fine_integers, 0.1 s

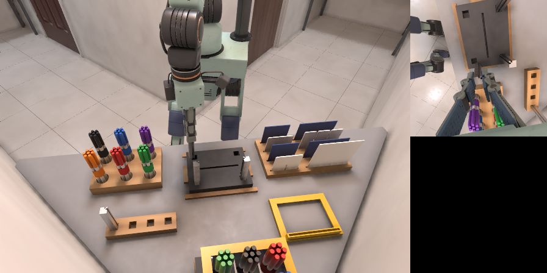R 442 18 156, 0 0 -100, 94 35 0, 15. Base. Camera 887 119 625, -68 -9 -73, -13 99 0
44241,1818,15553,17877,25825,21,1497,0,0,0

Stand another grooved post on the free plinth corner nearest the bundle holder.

42854,2260,14853,19095,24937,20,18,-11,5,0
